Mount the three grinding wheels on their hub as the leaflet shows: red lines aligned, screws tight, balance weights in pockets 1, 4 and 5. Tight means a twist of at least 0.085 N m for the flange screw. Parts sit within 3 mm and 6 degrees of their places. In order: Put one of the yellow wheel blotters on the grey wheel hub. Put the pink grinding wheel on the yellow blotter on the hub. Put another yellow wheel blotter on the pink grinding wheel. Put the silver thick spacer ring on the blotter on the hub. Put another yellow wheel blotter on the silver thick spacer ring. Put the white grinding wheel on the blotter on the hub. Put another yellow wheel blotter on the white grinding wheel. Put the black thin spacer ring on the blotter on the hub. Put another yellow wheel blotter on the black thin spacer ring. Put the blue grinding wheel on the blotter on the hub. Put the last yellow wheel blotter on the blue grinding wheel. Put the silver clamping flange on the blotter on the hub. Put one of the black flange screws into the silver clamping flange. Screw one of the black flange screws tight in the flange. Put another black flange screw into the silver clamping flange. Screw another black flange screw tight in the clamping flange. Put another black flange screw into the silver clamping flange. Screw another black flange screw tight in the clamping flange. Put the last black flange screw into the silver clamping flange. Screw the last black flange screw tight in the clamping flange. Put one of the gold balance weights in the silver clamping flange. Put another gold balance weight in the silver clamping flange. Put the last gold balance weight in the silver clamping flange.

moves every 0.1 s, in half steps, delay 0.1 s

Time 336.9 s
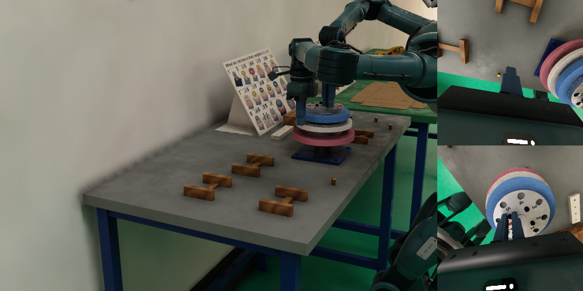C518 R584608683500600500432500574009e628534742 L556610644500600500549500587000e564554569

R502500498500608500500
R500500498500608500500e507466481
R500498498498606500500
R500498498498588500500
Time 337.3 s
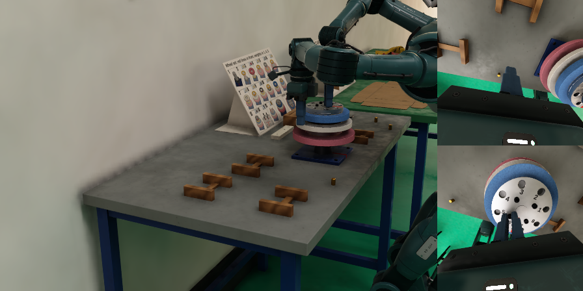C518 R584608683500600500503500600008e629529739 L556610644500600500549500587000e564554569

R502498498500564500500
R500498498500534500500
R500498498500512500500
hold
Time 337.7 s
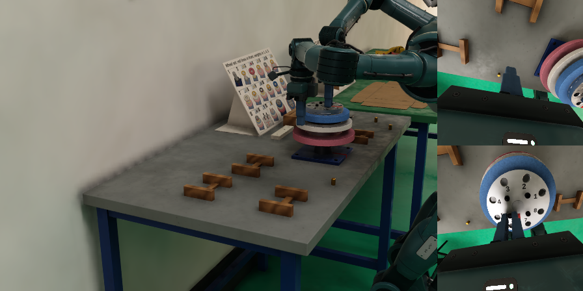C518 R584608683500600500541500591009e630525736 L556610644500600500549500587000e564554569

hold
R500498498500500500510
R500498498500500500508
hold
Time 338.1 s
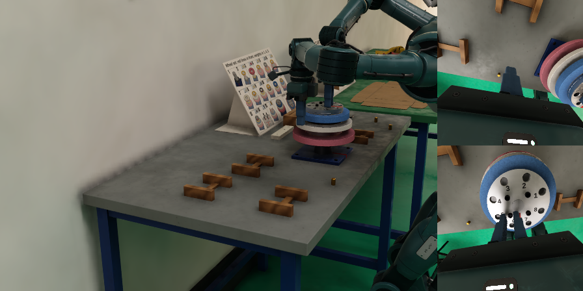C518 R584608682500600500541500591018e630524736 L556610644500600500549500587000e564554569

hold
R500498502500496500500
R500494502500488500500
R498490502500476500500
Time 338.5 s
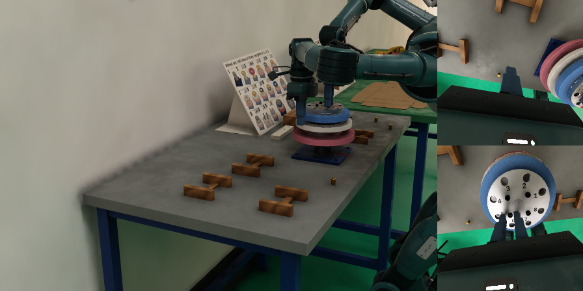C518 R584607683500600500539500592017e630524736 L556610644500600500549500587000e564554569

R496486501500460500500
R491486505500446500500
R485492510500438500500
R478498511500432500500
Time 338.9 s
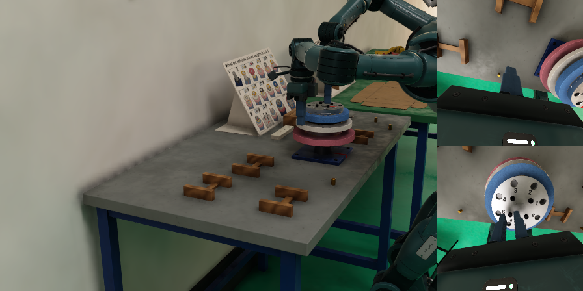C518 R583605683500600500509500600017e630526738 L556610644500600500549500587000e564554569

R476500513500430500500
R478502513500430500500
R480502511500432500500
R483506510500434500500
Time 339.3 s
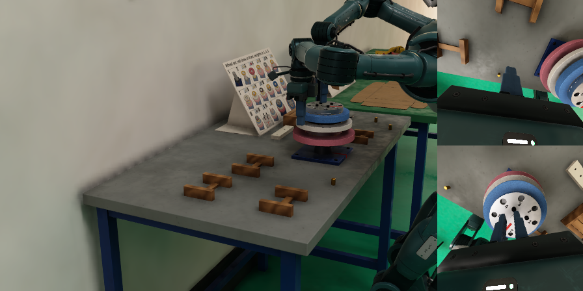C518 R578605686500600500460500592017e628532740 L556610644500600500549500587000e564554569

R489512507500438500500
R496514503500448500500e496512501
R498512500500464502500
R500508500502480502500
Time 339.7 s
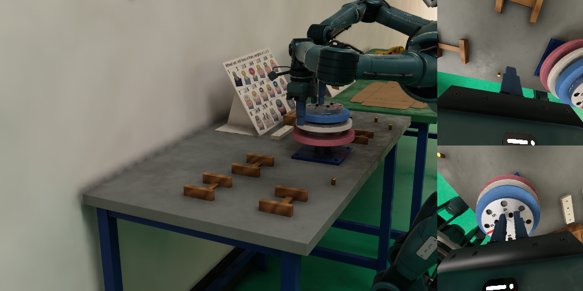C518 R576607687501600500427501568017e626536741 L556610644500600500549500587000e564554569

R500504500500492500500
hold
R500500500500500500500
hold
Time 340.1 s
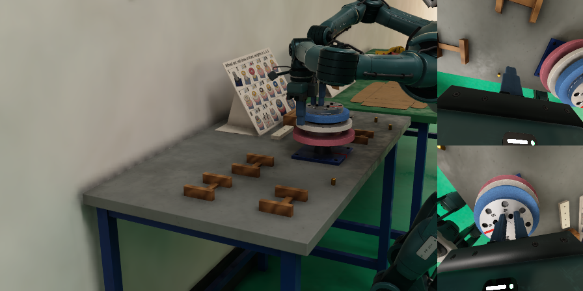C518 R576608687500600500423501563017e626537741 L556610644500600500549500587000e564554569

hold
R500502500
R500502500500500500483
hold
hold
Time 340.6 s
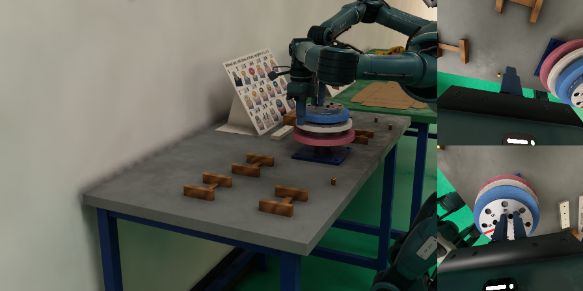C518 R576608687500600500423500563010e626537741 L556610644500600500549500587000e564554569

hold
R502500498500512500500
R502500498500530500500
R502500498498556500500
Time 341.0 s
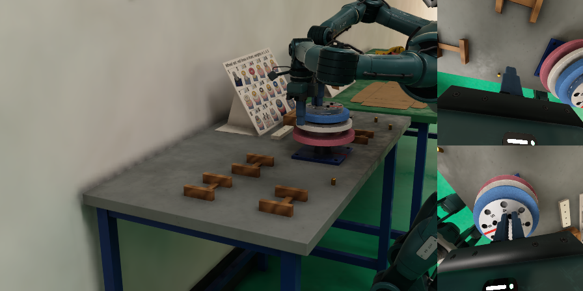C518 R576608687500600500426500568009e626536741 L556610644500600500549500587000e564554569

R502500498498582498500
R502500498498598498500
R503500496500604500500
R503500496500604500500e504472482
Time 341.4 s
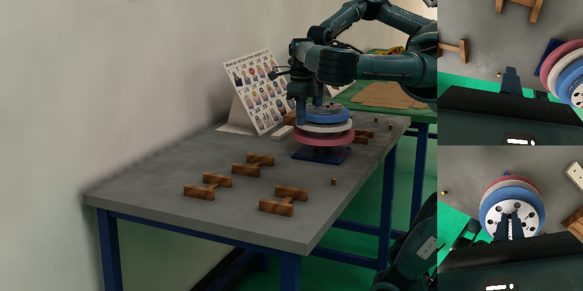C518 R576608687500600500477500597008e627534740 L556610644500600500549500587000e564554569

R501500496498602500500
R501500496498592500500
R500500498500572500500
R500500498500546500500
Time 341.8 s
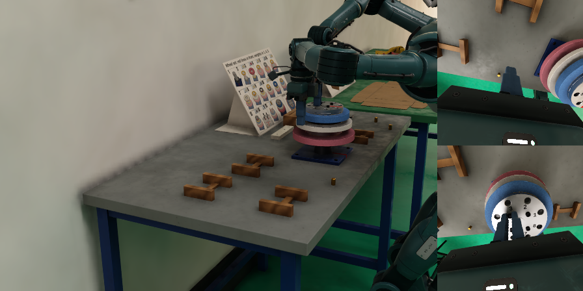C518 R576608687500600500544500590009e628529737 L556610644500600500549500587000e564554569

R500500498498522500500
hold
hold
R498500500500500500510
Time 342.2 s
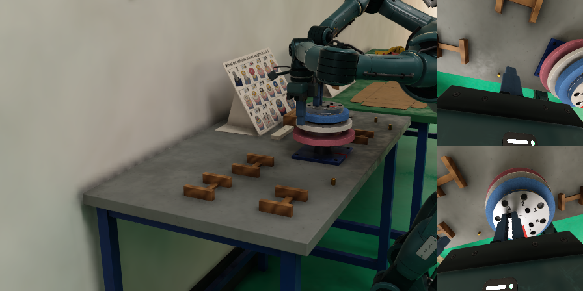C518 R576608687500600500557500582009e628527736 L556610644500600500549500587000e564554569

R498500500500500500508
hold
R500500500
R502498500500498500500
R502494500500492500500
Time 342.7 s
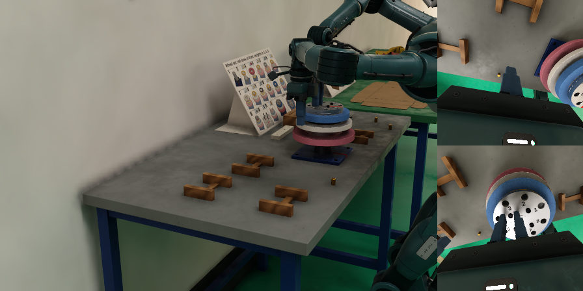C518 R576608687500600500557500582017e628528736 L556610644500600500549500587000e564554569

R500490500500482500500
R504486501500468500500
R510486503500454500500
R519490507502442500500
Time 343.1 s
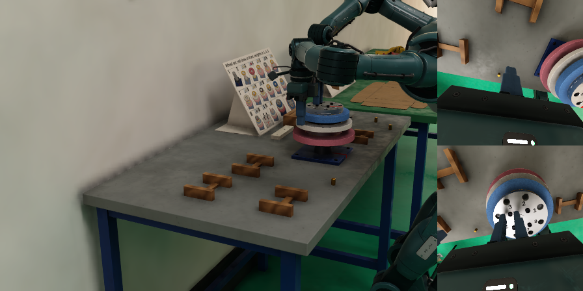C518 R577606687500600500546500589017e628528737 L556610644500600500549500587000e564554569

R527496508500434500500
R533500508500430500500
R535500509500432500500e517502526
R535500509500432500500
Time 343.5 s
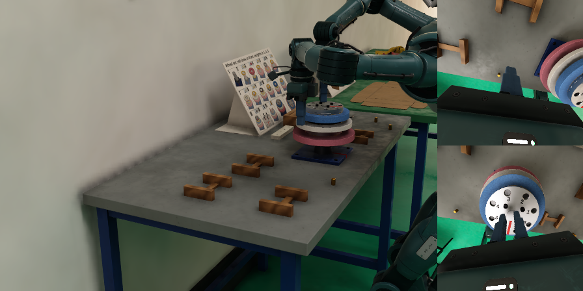C518 R582605688500600500501500600017e631529742 L556610644500600500549500587000e564554569

R531502508500432500500
R521510507500436500500
R512514504500442500500
R506514501502456500500
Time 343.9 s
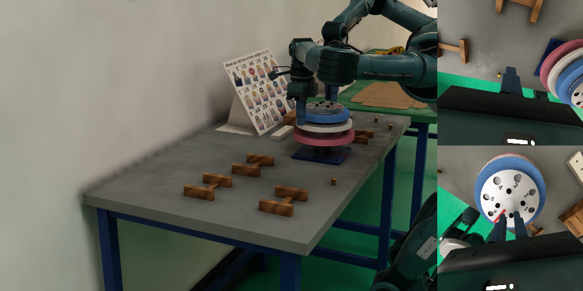C518 R588606690500600499454500589017e633531748 L556610644500600500549500587000e564554569

R502510500502472500500
R500506500500486500500
hold
hold
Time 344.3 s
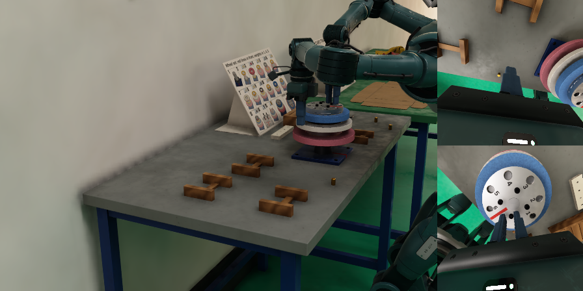C518 R589608690500600500435500576017e633533749 L556610644500600500549500587000e564554569

hold
R500500502
R501500504500500500483
hold
hold
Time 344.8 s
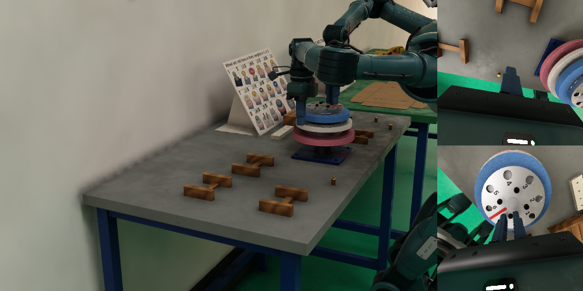C518 R589608691500600500435500576010e633533749 L556610644500600500549500587000e564554569

hold
R500500498500504498500
R500500498500520498500
R500500498500542500500
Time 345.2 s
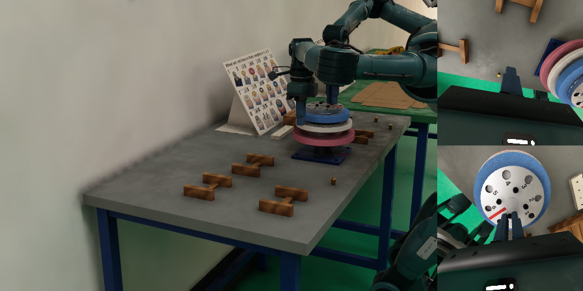C518 R589608691500600500437500577009e633533749 L556610644500600500549500587000e564554569

R502500498500570500500e505478491
R502500498498590500500
R500500498498600500500
R500500498500602500500
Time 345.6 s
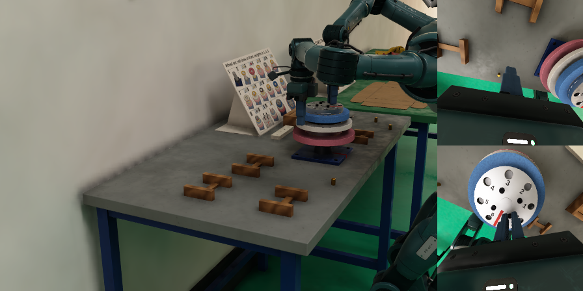C518 R589608691500600500485501599008e634530747 L556610644500600500549500587000e564554569

R500500498500604500500e505468478
R500500498500600500500
R500500500498582500500
R500500500498560500500
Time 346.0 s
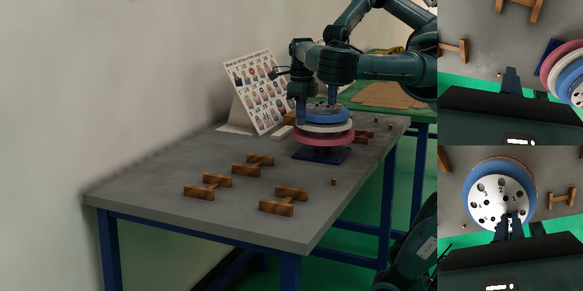C518 R589608691500600500554500584009e635524743 L556610644500600500549500587000e564554569

R498500500500534500500
hold
hold
hold
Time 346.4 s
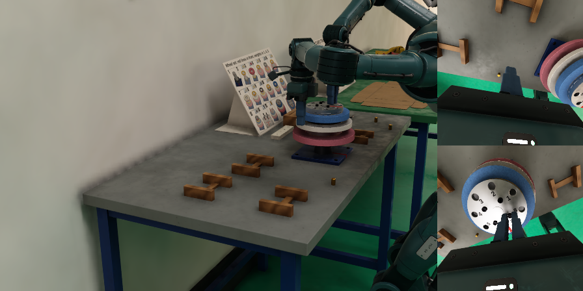C518 R589608691500600500570500571009e635522742 L556610644500600500549500587000e564554569

R500500500500498500510
R500500500500500500509
hold
hold
R500498502500496500500
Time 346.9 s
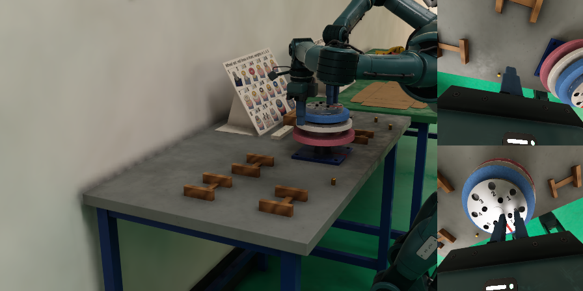C518 R589608691500600500570500571018e635522742 L556610644500600500549500587000e564554569

R500494502500488500500
R498488502500478500500
R496484501500464500500
R491486505500452500500
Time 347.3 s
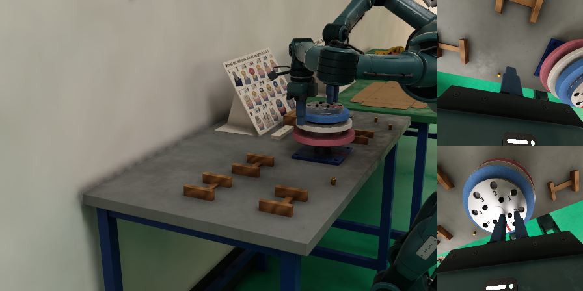C518 R589607691500600500564500577018e635522743 L556610644500600500549500587000e564554569

R485494508500442500500
R478498511500436500500
R476500513500434500500
R478500513500434500500
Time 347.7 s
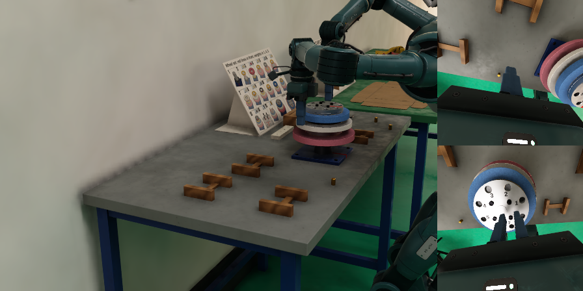C518 R586605692501600500529500596018e634526745 L556610644500600500549500587000e564554569

R480502513500434502500
R483506510500438502500e495516505
R489514507502444500500
R496514501502456500500
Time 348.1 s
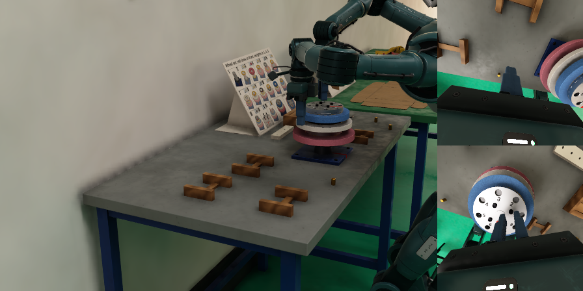C518 R581605695500600499483501598018e633531747 L556610644500600500549500587000e564554569

R500512500500470500500
R500508500500484500500
hold
R500500498500498500500
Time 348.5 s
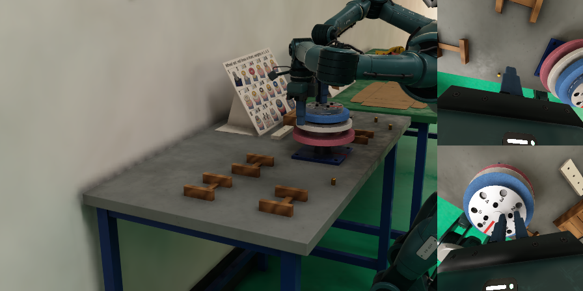C518 R581608695500600500460500592018e632534748 L556610644500600500549500587000e564554569

hold
hold
hold
R498500500500500500483
hold
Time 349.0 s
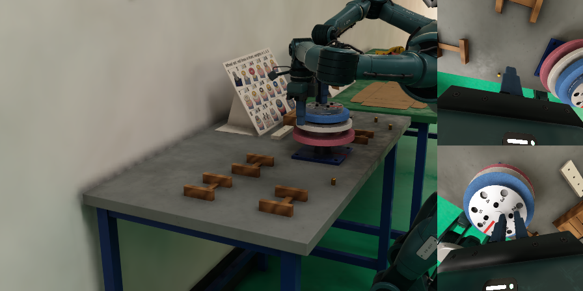C518 R581608695500600500459500591018e632534748 L556610644500600500549500587000e564554569

hold
hold
R500500498500506500500
R500500498500530500500
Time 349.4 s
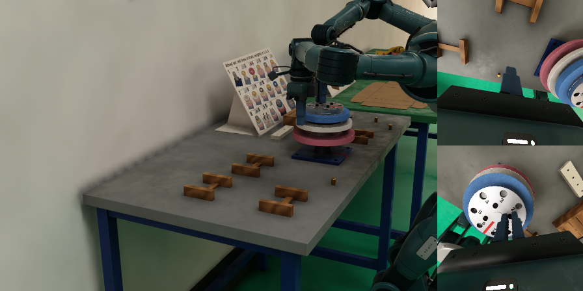C518 R580608695500600500459500591009e632534747 L556610644500600500549500587000e564554569

R500500498500558500500
R502500498498586500500
R502500498498606500500
R502500498498616500500e505468480
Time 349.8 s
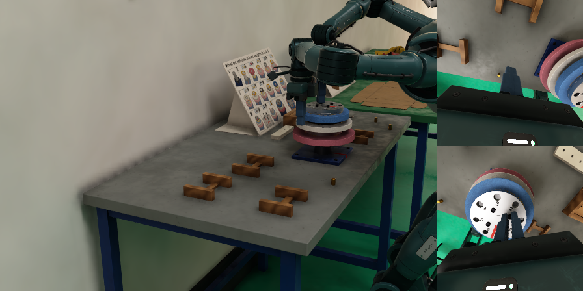C518 R580608695500600500495500600008e632532746 L556610644500600500549500587000e564554569

R500500498500616500500
R500500498500600500500
R500498498500578500500
R498498498498546500500
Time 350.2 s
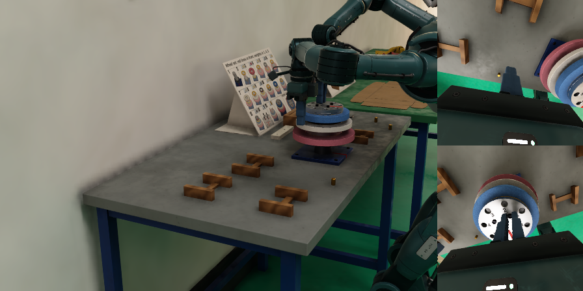C518 R581608695500600500568500574009e633526742 L556610644500600500549500587000e564554569

R498498500
hold
hold
R498498500500500500510
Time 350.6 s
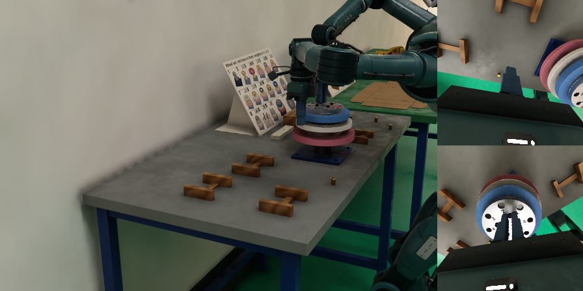C518 R581608695501600500581500558008e633524741 L556610644500600500549500587000e564554569

R498498500500500500509
R500500500
hold
R502498500500496500500
R500494500500488500500
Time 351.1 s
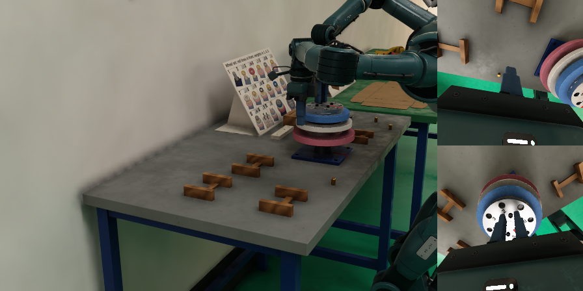C518 R580608695501600500581500558017e633524741 L556610644500600500549500587000e564554569

R500490498500476500500
R503486494500462500500
R504486484502450500500
R508492473502442500500
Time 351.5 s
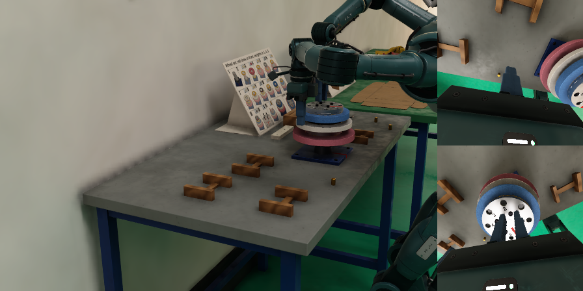C518 R581606694501600499571500571017e633525742 L556610644500600500549500587000e564554569

R508500467500440500500
R509502465500438500500
R509500465500438500500
R508500467500438500500
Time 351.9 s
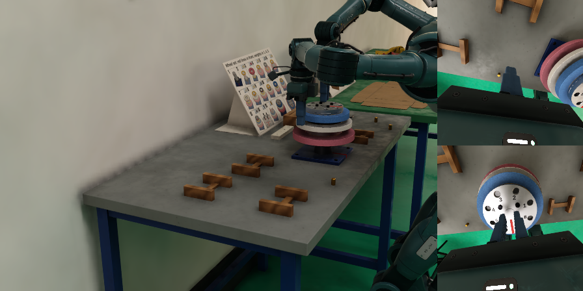C518 R582605688501600500534500594017e631527741 L556610644500600500549500587000e564554569

R508506473500442500500
R504512482500444500500
R503514492500454500500
R502512498500468500500
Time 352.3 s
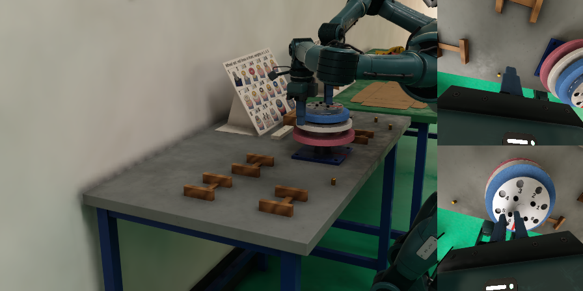C518 R584606683501600500492500600017e628530740 L556610644500600500549500587000e564554569

R500508500500482500500e500502502
R500504500500492500500e502498500
Re502498500
R500500500
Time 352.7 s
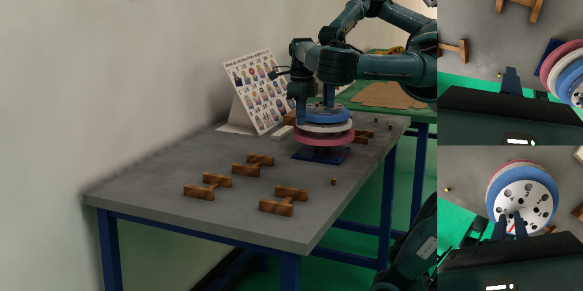C518 R584608682500600500475500597017e628532740 L556610644500600500549500587000e564554569

hold
hold
R500500502
R500500502500500500483
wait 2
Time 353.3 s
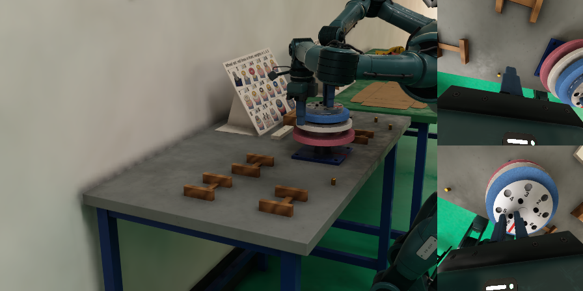C518 R584608683501600500476500597014e628532740 L556610644500600500549500587000e564554569

hold
R502500498498516500500
R502500498498544500500
R502500498500574500500
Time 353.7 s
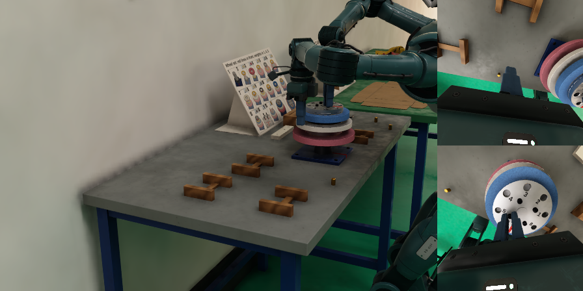C518 R584608683500600500480500598008e628531740 L556610644500600500549500587000e564554569

R500500498500598500500
R500500498500610500500e507468479
R500500498498616500500
R500500500498608500500
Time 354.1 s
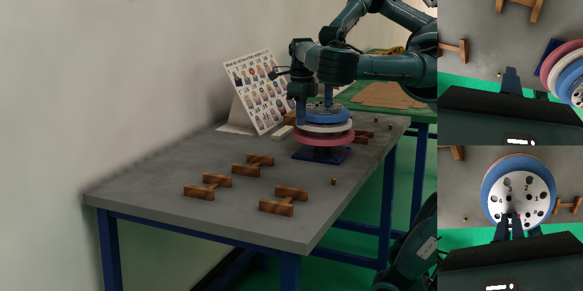C518 R584608683500600500542500591009e629527737 L556610644500600500549500587000e564554569

R498500500500590500500
R500500500500562500500
R500500500500530500500
hold
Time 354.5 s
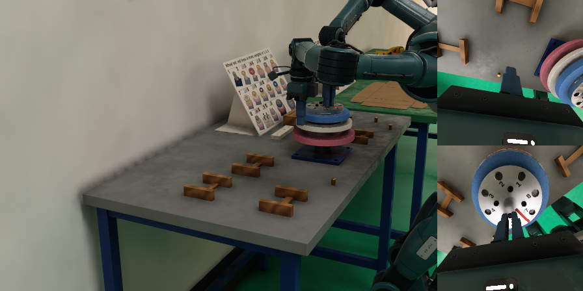C518 R584608683500600500588500547008e631522734 L556610644500600500549500587000e564554569

hold
R500500500500500500510
R500500500500500500509
hold
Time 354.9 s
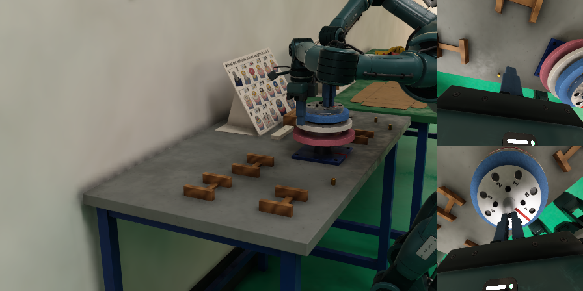C518 R584608683500600500590500543013e631521733 L556610644500600500549500587000e564554569

hold
R500498502
R500496502500494500500
R500492500500486500500
R498488500500472500500
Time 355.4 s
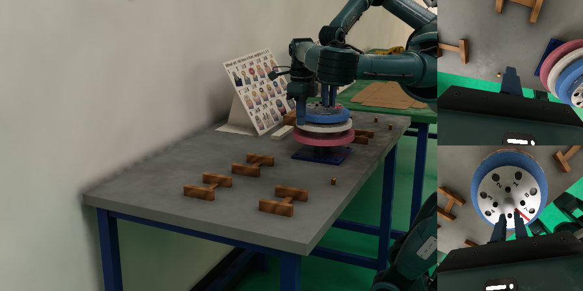C518 R584607683500600500589500545017e631521734 L556610644500600500549500587000e564554569

R494484503500458500500
R487488508500448500500
R480496511500440500500
R476500513502436500500
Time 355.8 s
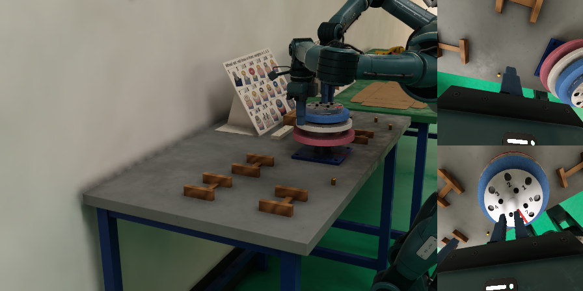C518 R583605683500600500574500567017e631523736 L556610644500600500549500587000e564554569

R478500513502434500500
R478502511500436500500
R480504511500438500500
R487510508500444500500
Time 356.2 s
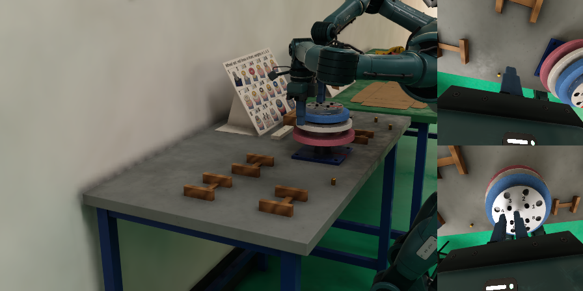C518 R578605686500600500536500593017e628529738 L556610644500600500549500587000e564554569

R494514503500452500500e496512503
R498512500500464502500
R500510498500478502500
R500506500500490500500
